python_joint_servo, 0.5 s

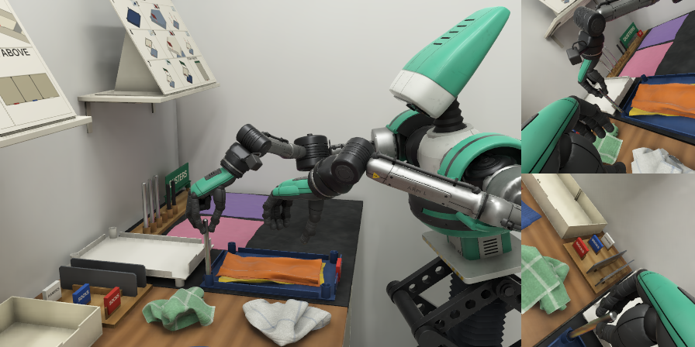R joints 95 8 -68 74 45 -82 50, 647 63 148, 5 0 -100, 99 16 5, 4, tips 15 36 125, 24 55 126, 6 56 125, -10 41 61, -22 40 55. L joints 76 90 -47 117 121 -58 -29, 471 255 210, 14 -21 -97, -58 78 -25, 41, tips 15 -19 124, 21 -75 125, 4 -75 125, -13 -75 122, -28 -77 110. Torso joints 169. Base. Camera 582 1177 556, -5 -97 -25, -100 5 0
right.servo_j([1.652, 0.142, -1.194, 1.293, 0.780, -1.434, 0.874])
right.gripper.move(0.004)
right.move_thumb(0.015, 0.036, 0.125)
right.move_index(0.024, 0.055, 0.126)
right.move_middle(0.006, 0.056, 0.125)
right.move_ring(-0.010, 0.041, 0.061)
right.move_little(-0.022, 0.040, 0.055)
left.servo_j([1.328, 1.564, -0.822, 2.049, 2.113, -1.010, -0.500])
left.gripper.move(0.041)
left.move_thumb(0.015, -0.019, 0.124)
left.move_index(0.021, -0.075, 0.125)
left.move_middle(0.004, -0.075, 0.125)
left.move_ring(-0.013, -0.075, 0.122)
left.move_little(-0.028, -0.077, 0.110)
torso.move(0.169)
base.move(0.000, 0.000, 0.000)

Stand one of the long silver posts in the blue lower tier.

right.servo_j([1.655, 0.143, -1.191, 1.296, 0.782, -1.439, 0.873])
right.gripper.move(0.000)
right.move_thumb(0.016, 0.043, 0.122)
right.move_index(0.023, 0.051, 0.125)
right.move_middle(0.006, 0.055, 0.124)
right.move_ring(-0.010, 0.042, 0.059)
right.move_little(-0.021, 0.040, 0.053)
left.move_index(0.021, -0.074, 0.125)
